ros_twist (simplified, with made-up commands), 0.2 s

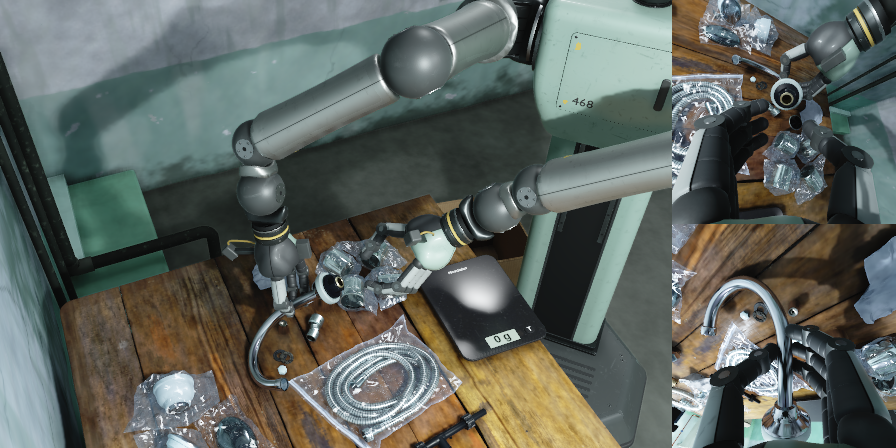R 544 -424 88, 10 22 -97, -94 -30 -16, 11, tips 0 -15 144, 23 10 146, 0 15 146, -23 10 146. L 484 -292 176, 35 -73 -60, -64 -65 41, 39, tips 0 31 144, 23 -26 146, 0 -26 146, -23 -26 146. Camera 1275 14 1111, -65 -31 -70, -42 91 -1

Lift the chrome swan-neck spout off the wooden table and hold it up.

right_twist: {linear: {x: -0.003, y: 0.003, z: -0.056}, angular: {x: 0.00, y: 0.00, z: 0.00}}
right_gripper: {position: 0.000}
right_thumb: {thumb_x: 0.000, thumb_y: 0.000, thumb_z: 0.000}
right_index: {index_x: 0.000, index_y: 0.000, index_z: 0.000}
right_middle: {middle_x: 0.000, middle_y: 0.000, middle_z: 0.000}
right_ring: {ring_x: 0.000, ring_y: 0.000, ring_z: 0.000}
left_twist: {linear: {x: 0.023, y: -0.063, z: -0.059}, angular: {x: -0.05, y: -0.06, z: -0.06}}
left_gripper: {position: 0.040}
left_thumb: {thumb_x: 0.000, thumb_y: -0.006, thumb_z: 0.000}
left_index: {index_x: 0.000, index_y: 0.000, index_z: 0.000}
left_middle: {middle_x: 0.000, middle_y: 0.000, middle_z: 0.000}
left_ring: {ring_x: 0.000, ring_y: 0.000, ring_z: 0.000}
